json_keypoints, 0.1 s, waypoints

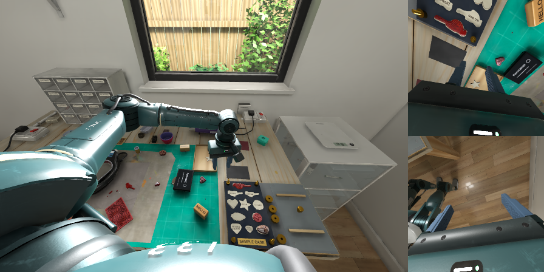R 267 -460 214, -2 0 -100, 31 -95 -1, 110. L 468 150 80, -2 1 -100, -60 80 2, 45. Base. Head 28 40. Camera 105 39 546, 68 36 -64, 46 -89 0
{"right": {"points": [269.5, -460.0, 333.5, 247.1, -398.3, 213.9, 287.3, -521.9, 213.2]}, "left": {"points": [469.9, 148.8, 200.3, 448.2, 176.4, 81.0, 487.8, 124.2, 79.7]}, "base": [0.0, 0.0, 0.000], "head": [0.482, 0.697]}

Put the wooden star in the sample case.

{"right": {"points": [269.1, -459.6, 333.6, 246.6, -397.8, 214.0, 286.8, -521.4, 213.3]}, "left": {"points": [519.0, 207.9, 198.7, 486.6, 221.1, 79.3, 547.9, 198.3, 78.1]}, "base": [0.1, -0.1, 0.000], "head": [0.479, 0.697]}
